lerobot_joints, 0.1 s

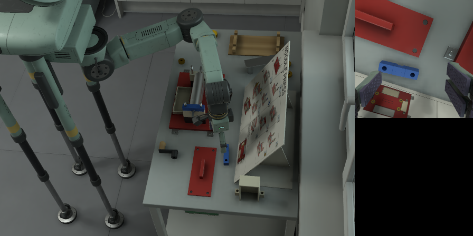R joints -30 96 82 104 82 97 85, 676 -187 78, -1 0 -100, -33 94 1, 90. Torso joints 618. Base. Camera 840 -1179 1560, -17 57 -80, 98 15 -11
{"j1.pos": -29.9, "j2.pos": 95.8, "j3.pos": 81.7, "j4.pos": 104.1, "j5.pos": 81.7, "j6.pos": 97.0, "j7.pos": 85.5, "grip.pos": 75, "t1.pos": 618.1, "forward.pos": 0.0, "left.pos": 0.0, "turn_left.pos": 0.0}

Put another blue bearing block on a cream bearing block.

{"j1.pos": -26.8, "j2.pos": 93.6, "j3.pos": 84.5, "j4.pos": 100.8, "j5.pos": 85.5, "j6.pos": 94.8, "j7.pos": 97.4, "grip.pos": 75, "t1.pos": 618.1, "forward.pos": -0.2, "left.pos": 0.2, "turn_left.pos": 0.0}
